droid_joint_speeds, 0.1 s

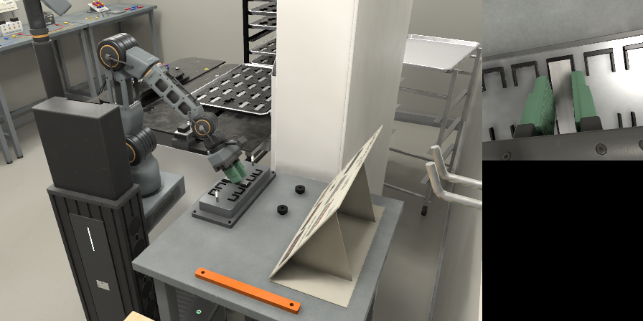R joints 90 -7 139 -16 14 21, 51 -378 971, -6 -56 -82, -99 11 0, 21. Torso joints 448. Base. Camera -981 -821 1660, 80 34 -49, 37 -93 -3

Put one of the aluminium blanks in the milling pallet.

[0.00, 0.00, 0.00, 0.00, 0.00, 0.00, 0.62, 0.000, 0.000, 0.000, 0.00]
